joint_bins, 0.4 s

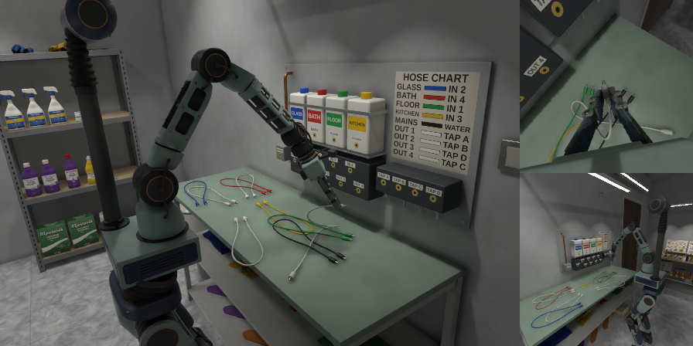R joints 2 28 -2 109 -39 22 67, 601 -107 195, 39 -28 -88, -59 -81 -1, 15. Torso joints 399. Base. Camera -195 -960 700, 48 82 -32, 85 -52 -6

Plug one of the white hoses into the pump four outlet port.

175 131 178 114 146 126 45 14 128 128 128 128
